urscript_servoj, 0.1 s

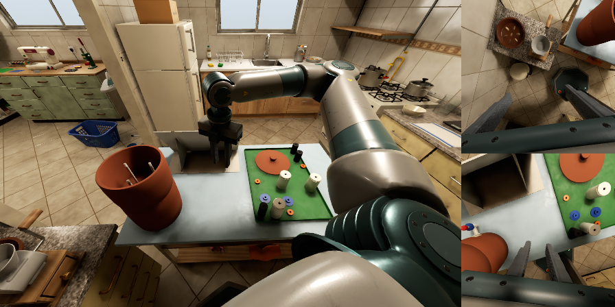R joints 101 48 -92 127 -81 90 135, 476 -213 283, 1 0 -100, -83 -56 -1, 36. L joints 13 122 9 114 128 -96 25, 366 483 500, 0 0 -100, 0 -100 0, 128. Torso joints 818. Base. Head -31 43. Camera 126 -42 689, 63 -37 -68, -51 -86 0
servoj([1.7666, 0.8461, -1.6018, 2.2203, -1.4050, 1.5781, 2.3487]) # right
rq_move(183) # right
servoj([0.2269, 2.1258, 0.1511, 1.9947, 2.2335, -1.6730, 0.4396]) # left
rq_move(0) # left
set_torso([0.818])
set_base([0.000, 0.000, 0.0000])
set_head([-0.5375, 0.7517])

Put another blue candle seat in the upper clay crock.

servoj([1.7040, 1.0552, -1.6300, 2.3279, -1.4885, 1.5669, 2.2462]) # right
servoj([0.2261, 2.1269, 0.1514, 1.9955, 2.2329, -1.6728, 0.4403]) # left
set_base([0.000, 0.000, 0.0001])
